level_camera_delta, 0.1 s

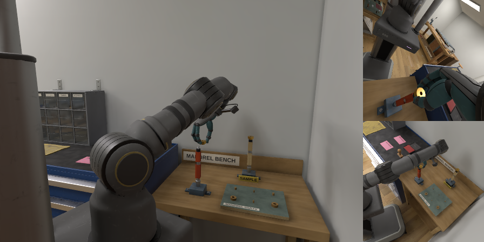R 81 221 826, 0 100 0, -96 0 -29, 16, tips 13 23 104, 20 52 105, 5 53 105. Base. Camera 1217, 0 17 99, 100 0 0

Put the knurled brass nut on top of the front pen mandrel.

R483496508500492500485t501515496i499493498m499493497
